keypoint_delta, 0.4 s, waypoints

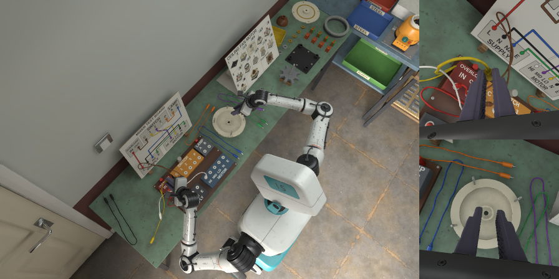R 215 1654 868, -38 91 18, 41 0 91, 23. L -129 1641 461, -45 73 52, 3 -57 82, 11. Base. Camera 1825, 4 92 39, 100 -5 0

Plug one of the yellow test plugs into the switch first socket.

R500500500500501500500501500 L566505563495513478478487495 B500500500
